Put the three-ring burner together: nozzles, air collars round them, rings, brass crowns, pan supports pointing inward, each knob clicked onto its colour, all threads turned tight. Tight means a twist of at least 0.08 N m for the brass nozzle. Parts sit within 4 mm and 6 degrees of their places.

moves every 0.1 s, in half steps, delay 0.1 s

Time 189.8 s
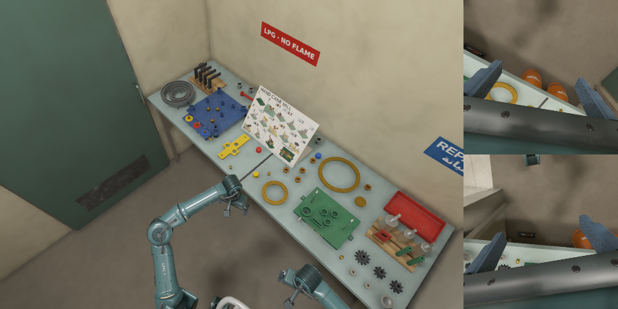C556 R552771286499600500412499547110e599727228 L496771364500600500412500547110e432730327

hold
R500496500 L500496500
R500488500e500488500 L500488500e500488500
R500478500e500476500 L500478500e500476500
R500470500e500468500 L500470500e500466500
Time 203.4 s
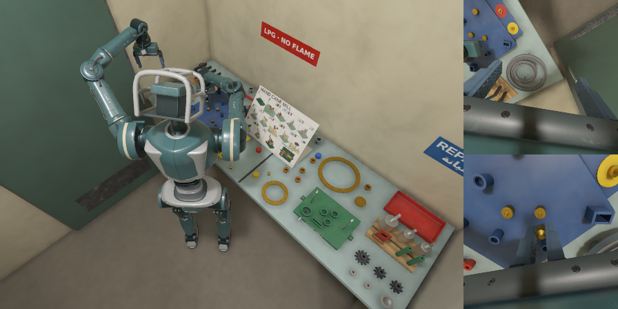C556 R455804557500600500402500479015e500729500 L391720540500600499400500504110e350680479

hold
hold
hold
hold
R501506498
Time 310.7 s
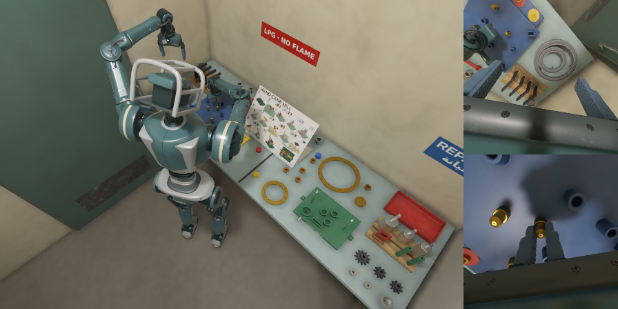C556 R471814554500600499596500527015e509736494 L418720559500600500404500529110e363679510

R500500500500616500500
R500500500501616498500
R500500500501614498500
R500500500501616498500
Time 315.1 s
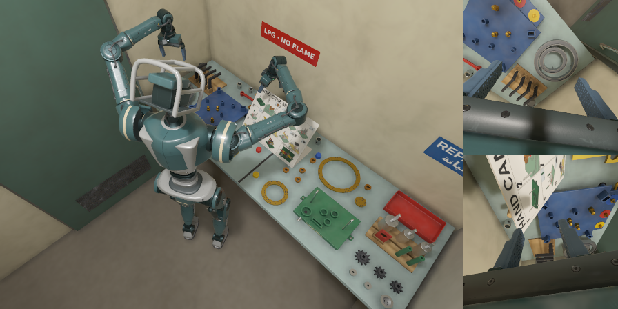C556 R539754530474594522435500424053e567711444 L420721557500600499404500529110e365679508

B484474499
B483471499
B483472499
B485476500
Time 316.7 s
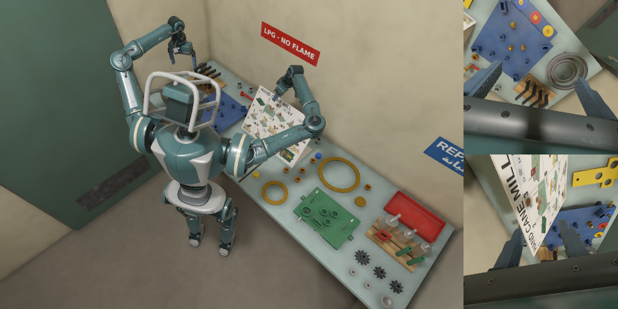C556 R561755515476594524429500430053e581712427 L434720541500600500404500529110e378679493

R613516503500534500500
R616514496500536500500
R618514487500536500500
R617516476500536500500
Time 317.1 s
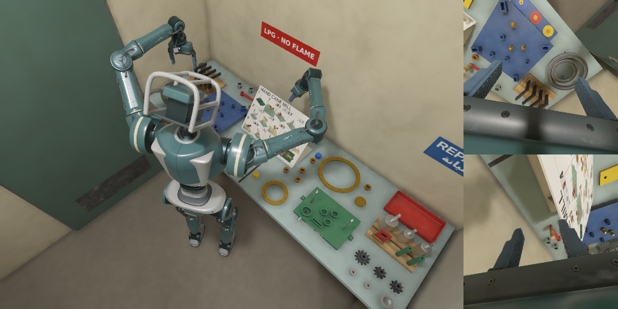C556 R587758514483594529413500451053e582714424 L434720541500600500404500529110e378679493

R613516463500538500500
R604516449501538498500
R597522436501536498500
R582542435500530500500e510514450
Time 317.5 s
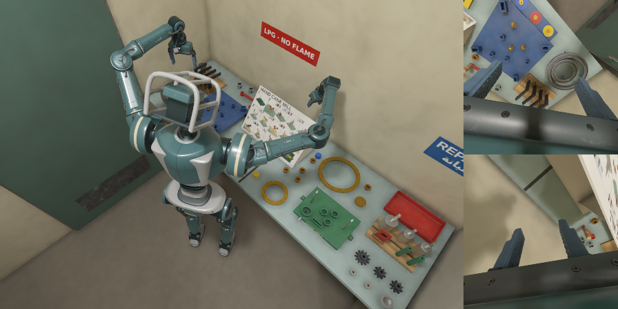C556 R610763503492594534402500478053e585717416 L434720541500600500404500529110e378679493

R572566439500526500500e508516456
R551588456500520500500
R536604469500514500500
R521612483500508500500
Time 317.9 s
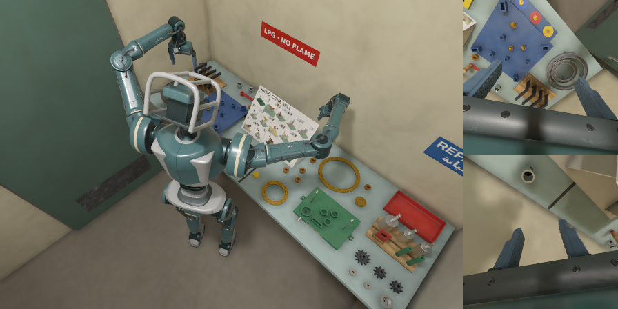C556 R623781492497594534400499494053e586722409 L434720541500600500404500529110e378679493

R510616490498506499500
R504608498
R500598500
R500582500
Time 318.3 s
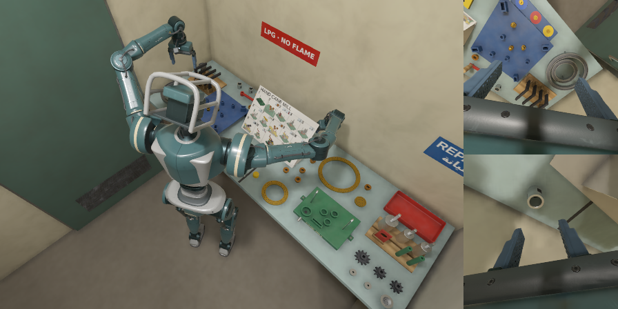C556 R624806491499594534400500496053e585730413 L434720541500600500404500529110e378679493

R500562500
R500534500
R499510502
hold
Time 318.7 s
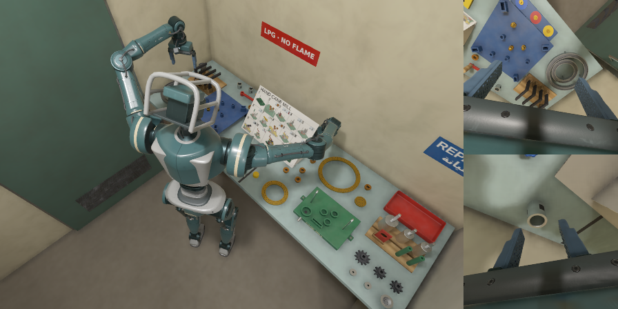C556 R624814491499594534400500496053e585734416 L434720541500600500404500529110e378679493

hold
R504518505
R508536513502500501500
R506542512
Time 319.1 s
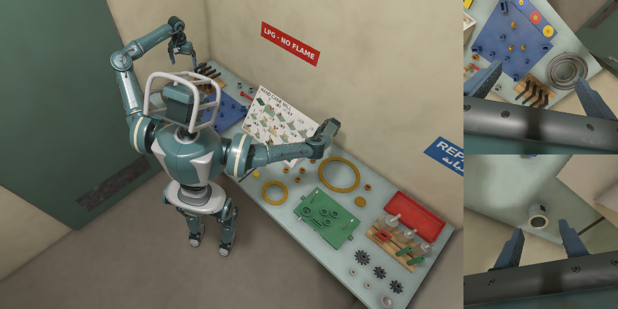C556 R625818492498594534400500496053e583736419 L434720541500600500404500529110e378679493

R502540504
R500534500
R500524500
R500512500
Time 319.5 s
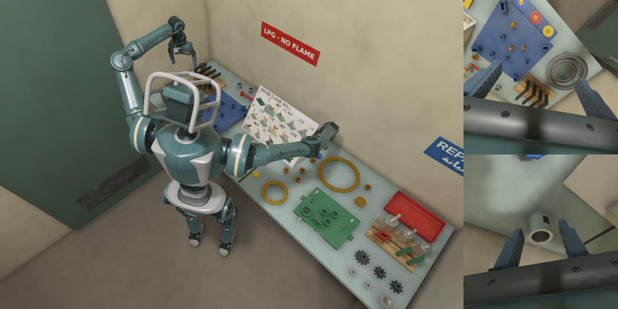C556 R625826492498594534400499496053e582741423 L434720541500600500404500529110e378679493

R500504500
hold
hold
R500500500500500500476
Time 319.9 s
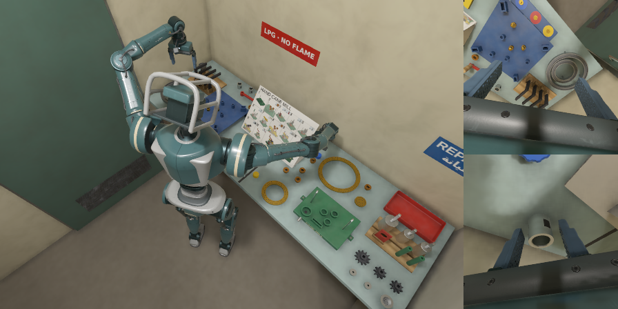C556 R625826492498594534400500496053e582741423 L434720541500600500404500529110e378679493

hold
hold
hold
hold
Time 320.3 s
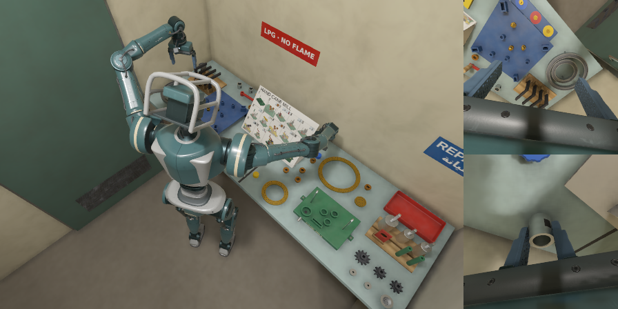C556 R625826493498594534400500496032e582741423 L434720541500600500404500529110e378679493

hold
R500494500
R500468500
R500436500
R500404500
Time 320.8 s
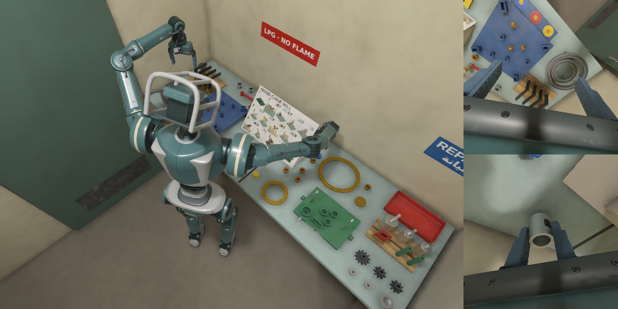C556 R625819493499594534400500496032e583737420 L434720541500600500404500529110e378679493

R498382499500498500500
R498376499e509442464
R498376499
R492376501500498500500
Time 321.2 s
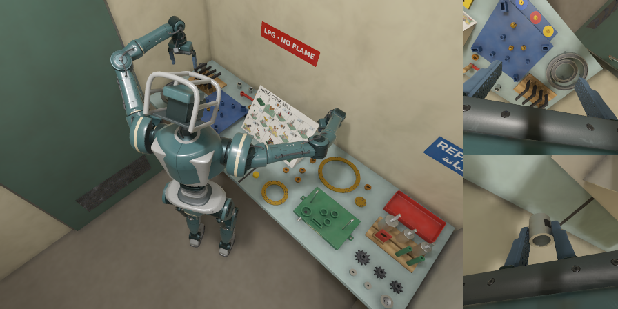C556 R625792493498594535400500495032e586725412 L434720541500600500404500529110e378679493

R482378504500496500500
R467382507500490500500
R448392513499486502500
R423408519499480502500
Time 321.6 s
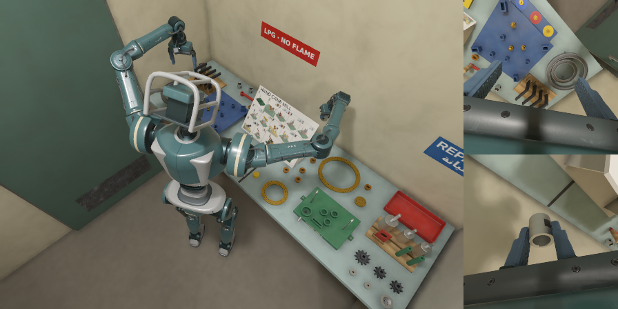C556 R618766494496594534401500489032e586718409 L434720541500600500404500529110e378679493

R403428522500472500500
R389452526500468500500
R381474528500468500500e497486510
R377492530500466500500e497488518
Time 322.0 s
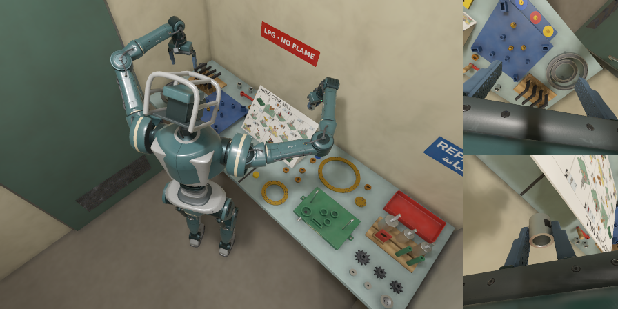C556 R594754500489594532406500467032e585715409 L434720541500600500404500529110e378679493

R374504530500464500500e495490526
R377512530499466502500e493492535
R378512528499466502500e491492541
R377512530502466501500e489492547
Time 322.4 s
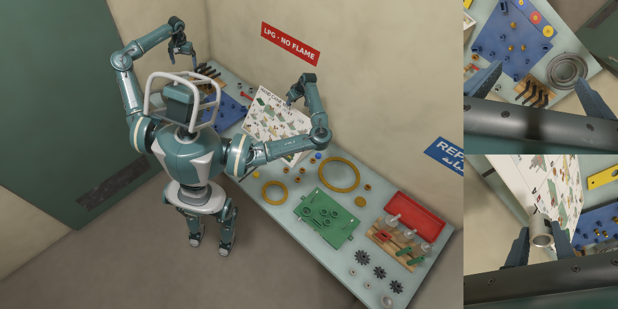C556 R566756506481594528418500443032e584713417 L434720541500600500404500529110e378679493

R377512530502466501500e486492552
R378512528500466500500e480490560
R377512527500466500500
R378512528500466500500
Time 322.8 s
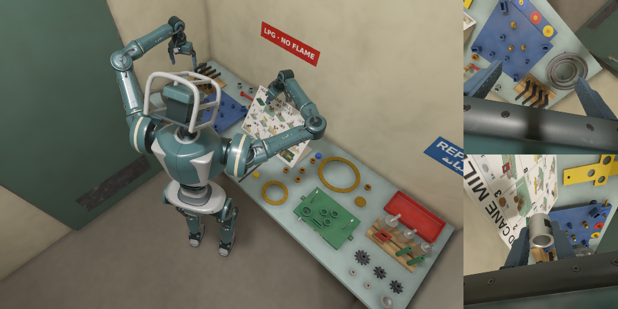C556 R538759513474594522436500423032e579711430 L434720541500600500404500529110e378679493

R378512528499466502500
R378512528500466503500
R378512528502466501500
R379512526500466500500
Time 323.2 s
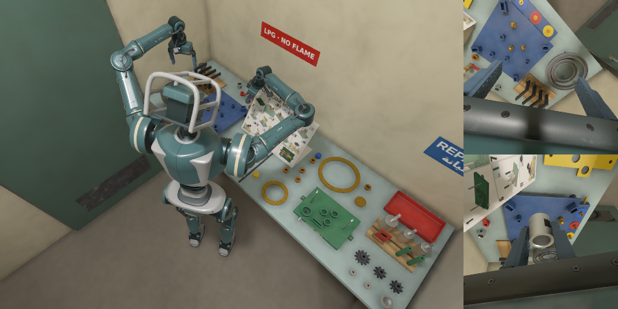C556 R511762519469594514458500409032e569711448 L434720541500600500404500529110e378679493

R379512526500466500500
R379514526502466501500e421500573
R381518525502468501500
R385532526500468500500
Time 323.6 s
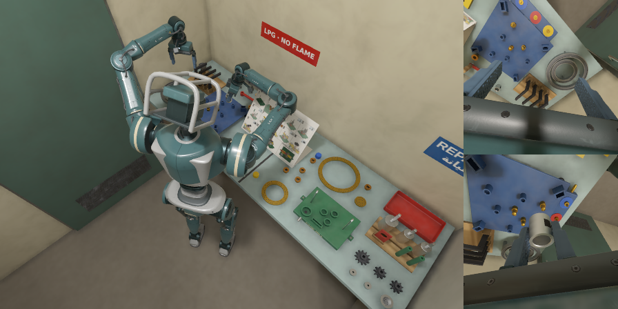C556 R484765525466594505484500401032e552711465 L434720541500600500404500529110e378679493

R393550524500470500500
R414578520502476501500
R441598515502484501500
R467610510502490501500
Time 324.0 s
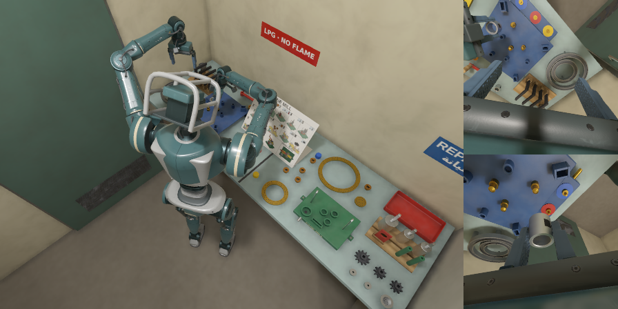C556 R464781529465594498503499400032e534721475 L434720541500600500404500529110e378679493

R488608506
R499592502
R500570500
R502536501
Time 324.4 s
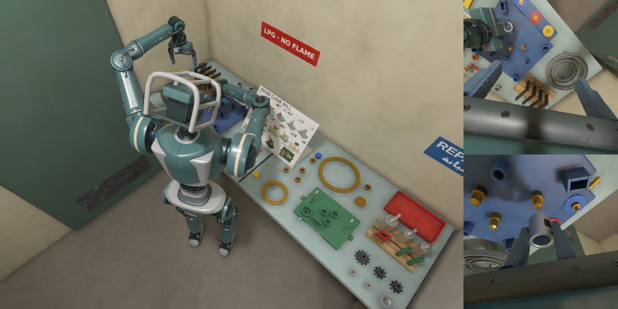C556 R462801530465594498505500400032e530732476 L434720541500600500404500529110e378679493

R503510500
hold
hold
R500510500498500499500
